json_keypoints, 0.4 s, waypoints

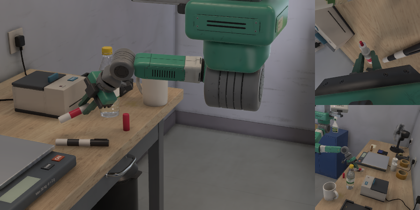R 555 -282 97, 67 -7 -74, -67 37 -64, 21. Camera -265 1061 723, 36 -86 -37, -92 -39 -1
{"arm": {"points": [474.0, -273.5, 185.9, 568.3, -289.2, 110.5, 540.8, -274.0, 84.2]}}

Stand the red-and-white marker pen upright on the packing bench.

{"arm": {"points": [455.2, -285.4, 194.2, 545.9, -301.0, 116.5, 531.0, -307.0, 103.0]}}
